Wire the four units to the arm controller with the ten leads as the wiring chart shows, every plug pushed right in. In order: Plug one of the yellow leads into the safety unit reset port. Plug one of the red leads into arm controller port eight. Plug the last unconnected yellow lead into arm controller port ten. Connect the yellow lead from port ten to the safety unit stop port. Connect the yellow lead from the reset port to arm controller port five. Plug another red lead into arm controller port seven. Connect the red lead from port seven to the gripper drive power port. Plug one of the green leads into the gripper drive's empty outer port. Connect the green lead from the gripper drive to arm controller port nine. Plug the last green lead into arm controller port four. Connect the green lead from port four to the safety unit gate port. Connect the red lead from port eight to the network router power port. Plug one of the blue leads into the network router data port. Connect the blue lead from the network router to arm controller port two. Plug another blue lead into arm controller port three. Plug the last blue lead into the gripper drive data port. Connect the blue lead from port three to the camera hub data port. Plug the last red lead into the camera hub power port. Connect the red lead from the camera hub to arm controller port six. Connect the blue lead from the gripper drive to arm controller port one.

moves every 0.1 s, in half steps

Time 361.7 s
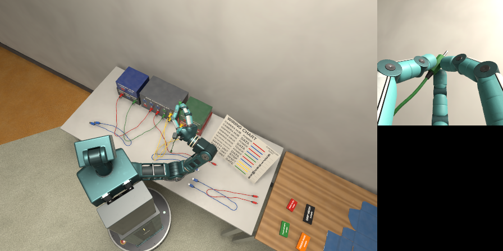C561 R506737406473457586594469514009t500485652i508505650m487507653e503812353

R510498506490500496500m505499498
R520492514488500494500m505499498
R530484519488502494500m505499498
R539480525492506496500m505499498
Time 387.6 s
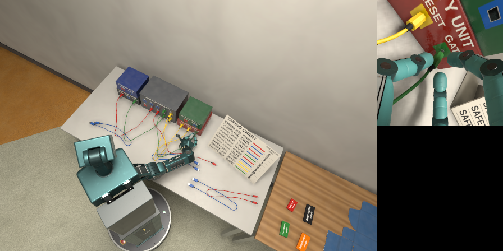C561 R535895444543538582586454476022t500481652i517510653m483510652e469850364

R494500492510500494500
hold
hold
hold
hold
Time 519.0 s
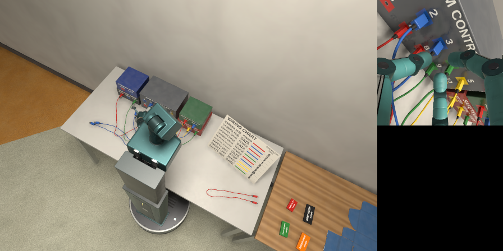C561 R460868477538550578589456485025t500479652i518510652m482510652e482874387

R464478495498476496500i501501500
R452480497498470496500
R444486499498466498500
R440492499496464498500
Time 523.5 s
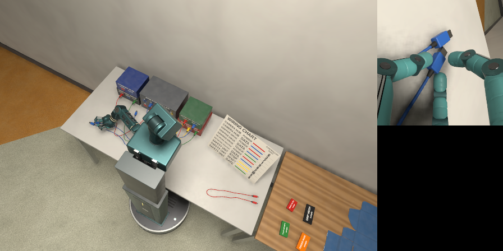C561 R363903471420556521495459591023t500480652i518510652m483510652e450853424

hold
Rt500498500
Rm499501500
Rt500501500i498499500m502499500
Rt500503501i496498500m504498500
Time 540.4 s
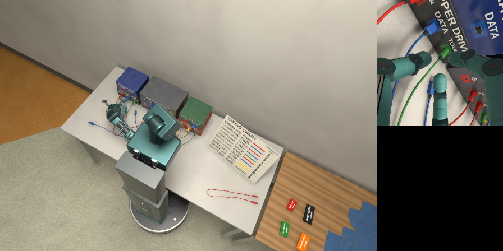C561 R408884496533552579590457490026t500478652i518510653m481511653e454863408

R556522413496484502500
R558536423496484500500
R557542439496484500500
R549538465496486500500
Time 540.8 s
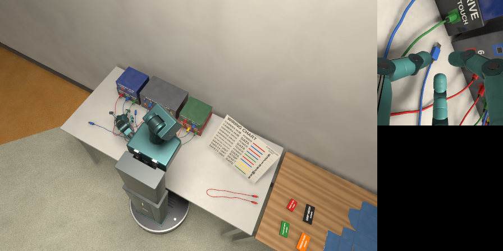C561 R420890479522555581591458504026t500478652i518510653m481511653e471873393

R538530485496490500500
R518518498498494500500
R506506500500498500500
R500500500
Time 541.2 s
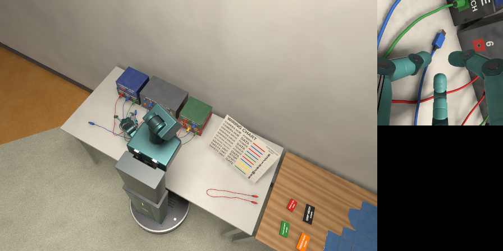C561 R425894478517556581591459509026t500478652i518510653m481511653e477874389

hold
R500500504
R504502520500492500500
R509502538500484500500
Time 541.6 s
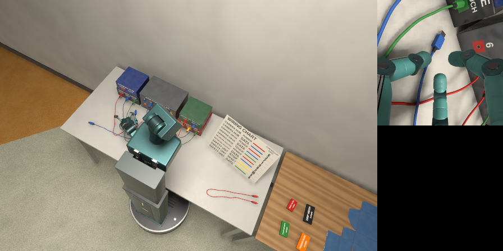C561 R425894478517556581590459510026t500478652i518510653m481511653e477874390

R511502552500480500500
R511502558500478500500
R511506556500480500500
R511512546500482500500
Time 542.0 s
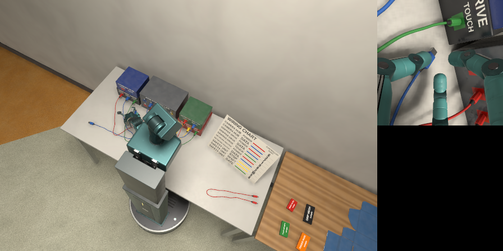C561 R427895491503556583588459525026t500478652i518510653m481511653e476873395

R507526524500488500500
R502536504
R500536494
R500528494
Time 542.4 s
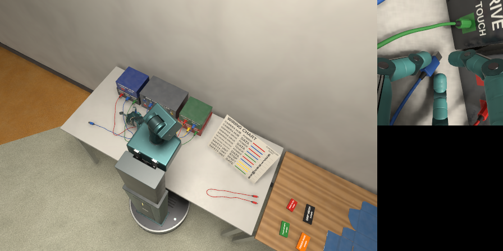C561 R428902494499556583586458529026t500478652i518510653m481511653e477873395

R500516496
hold
hold
Rt500504500i495497500m504498500
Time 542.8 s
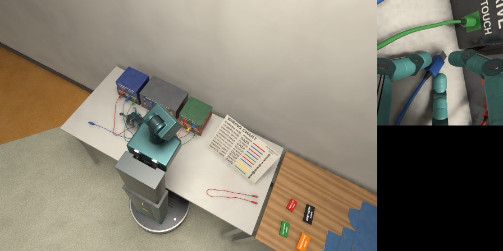C561 R428903493499555583586458529025t500479652i518510653m481511652e478873395

hold
Rt500504500m504498500
R500504500i499499499
R500506500t500503498i494497496m505497497
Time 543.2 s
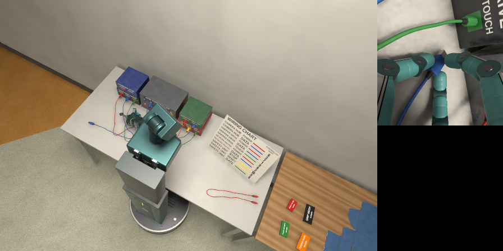C561 R428904493499556583586458529017t500483652i513508652m485509653e478873395

Rt500508496i489494493m511494494
R500508500t500511495i486492492m514492492
hold
Rt500509496i495497498
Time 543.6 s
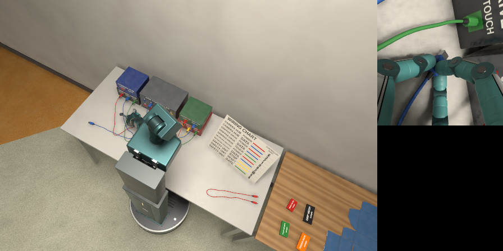C561 R427904493499555583586458529006t500485651i502501646m486508651e478873395

hold
R500498498
R500486496498502500500
R500476496t500508497i499500500m511494495
R500472494500502500500t500506497i502501501m508495496
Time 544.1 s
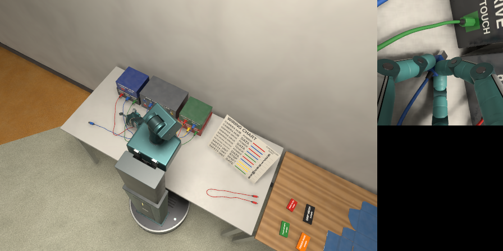C561 R427901493499556583586459529006t500484651i502501646m486508651e477873395

R500472494500504500500
R500474496
R498482496500502500500t500503499i505503503m504497498
R498490498
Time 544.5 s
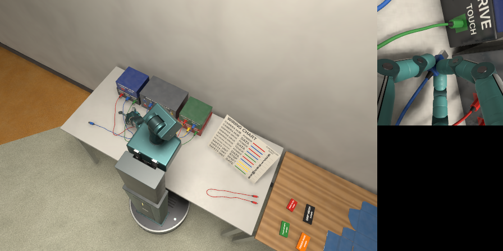C561 R427896492501556583587459527008t500484651i504502647m486508652e477873395

R500496500i503502502
hold
hold
R490482498500508500500
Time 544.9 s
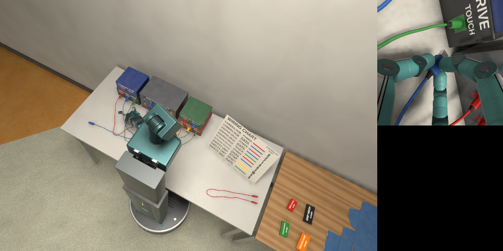C561 R427896491502556583587459526011t500483652i507504649m486508652e477873395

R476460499500516500500i501501500m503498498
R460440507502524500500t500503498
R450432515500530500500
R444420519500534500500t500502499i501501501
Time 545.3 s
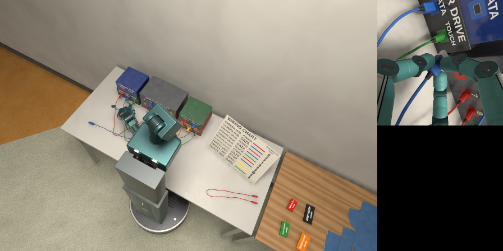C561 R420884493515556582590459512012t500484651i508505649m485509652e468870402

R442414521500534502500
R448418523502534502500m503498499
R457430525502532502500
R477468527500522500500
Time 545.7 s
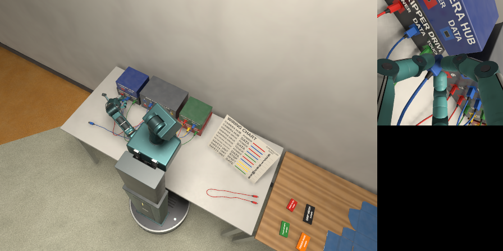C561 R409866499536555575591460486013t500483652i509505650m485509652e449859413

R499508530500512500500
R515532534t500503499i499499500m504497499
R521538536
R519534532500500500500
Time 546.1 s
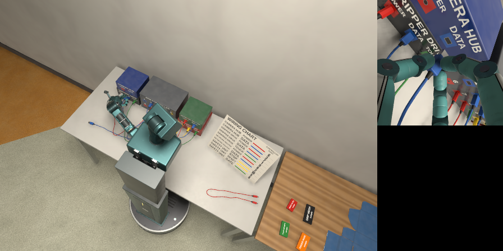C561 R412873506539555574590459483012t500483652i508505650m485508652e449857417

R515524528
R508512518
R504504506
hold
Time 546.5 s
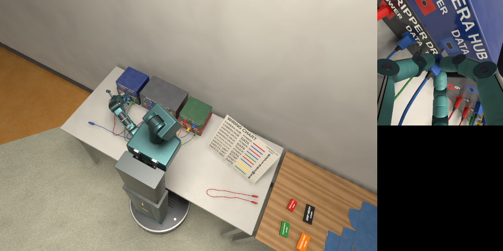C561 R413875509539555574590459483012t500483652i508504650m485508652e450857418

hold
hold
hold
R502500506498502500500
R506500514496504502500
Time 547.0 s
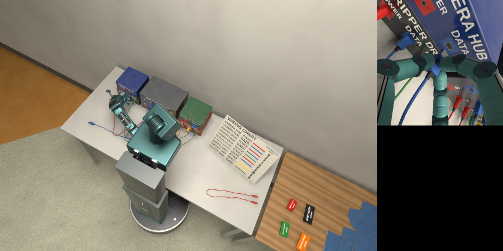C561 R414875510540556573590459482012t500483652i508504650m485508652e450857419

R508500516496506502500
R508500514
R504498510498502500500
hold
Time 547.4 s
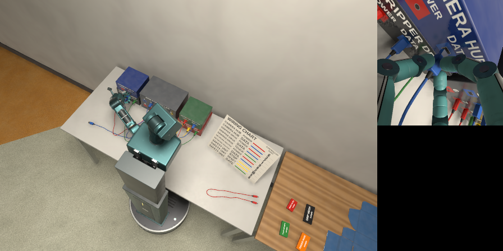C561 R415875512541558571590460481012t500483652i508504650m485508652e449855421

hold
hold
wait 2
R502500500
R504500502
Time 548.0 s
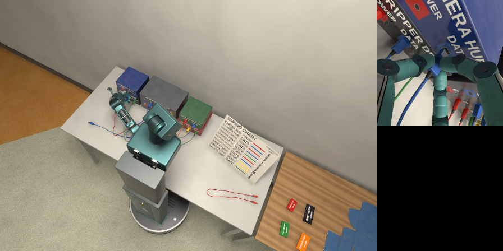C561 R415875512541558571590460481012t500483652i508504650m485508652e449855421

R504500504
R504500506m503497498
R504500506m503497498
R502500506m504497498
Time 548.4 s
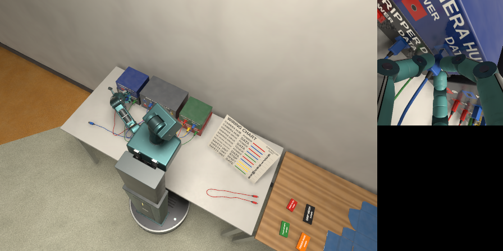C561 R416875513541558571589460481012t500483652i508504650m485508652e450854422

hold
Rm503497498
R502500502m503497498
Rm503497498
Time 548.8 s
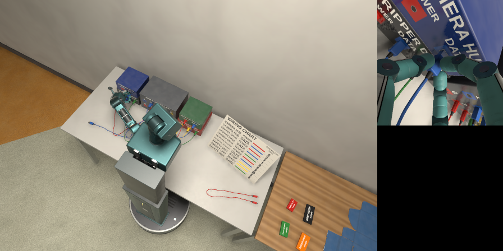C561 R416875514541558571590460481012t500483652i508504650m485508652e450854422

R502500502t500504498i499499499m505496497
R504500506t500508497i495497497m509493495
R506500510t500511495i491495494m513491492
R506500512t500513494i490494493m515490491
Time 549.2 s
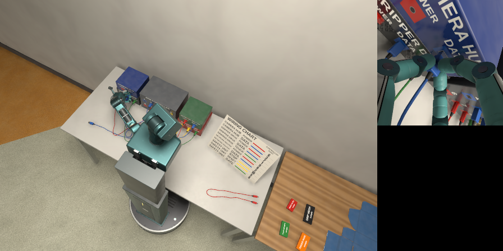C561 R416875514541558571590460481007t500484651i504502648m486508651e450854423

R508500514t500514493i491495493m517489489
R508500514t500515492i491495494m519487488
R510500514t500516492i491495494m520487488
R512502518m520487488
